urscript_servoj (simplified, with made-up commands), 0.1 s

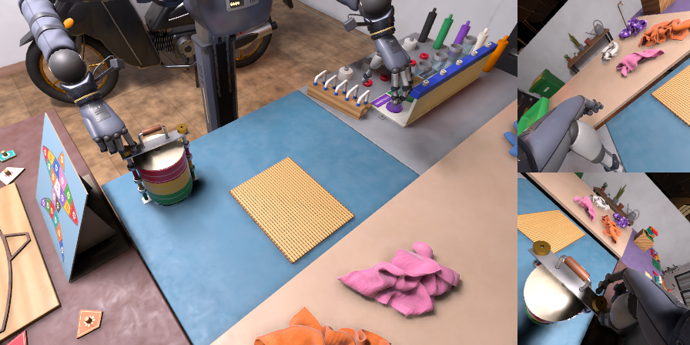R joints 71 109 -85 109 100 -40 -13, 388 -534 227, -1 0 -100, 99 15 -1, 15, tips 2 26 124, 29 66 125, 7 45 69, -10 42 62, -22 41 55. L joints 68 29 -56 95 41 -91 50, 630 126 293, 0 0 -100, -100 0 0, 96, tips 15 12 123, 21 -106 124, 4 -106 125, -13 -107 122, -28 -104 102. Torso joints 718. Base. Camera 1056 -576 818, -53 37 -76, 56 83 1
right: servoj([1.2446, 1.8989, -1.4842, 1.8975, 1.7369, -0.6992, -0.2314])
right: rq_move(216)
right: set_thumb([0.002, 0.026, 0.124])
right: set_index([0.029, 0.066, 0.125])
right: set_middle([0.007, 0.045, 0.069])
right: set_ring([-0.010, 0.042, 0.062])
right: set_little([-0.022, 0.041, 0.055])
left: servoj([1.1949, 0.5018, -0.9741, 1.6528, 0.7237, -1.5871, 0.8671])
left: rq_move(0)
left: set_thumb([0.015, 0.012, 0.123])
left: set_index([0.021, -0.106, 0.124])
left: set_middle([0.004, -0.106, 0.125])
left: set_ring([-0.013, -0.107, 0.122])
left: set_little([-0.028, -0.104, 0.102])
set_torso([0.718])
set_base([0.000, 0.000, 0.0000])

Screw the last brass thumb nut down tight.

right: rq_move(251)
right: set_thumb([0.002, 0.036, 0.124])
right: set_index([0.030, 0.056, 0.124])
right: set_middle([0.007, 0.045, 0.068])
right: set_little([-0.021, 0.041, 0.055])
set_base([0.000, 0.000, 0.0001])
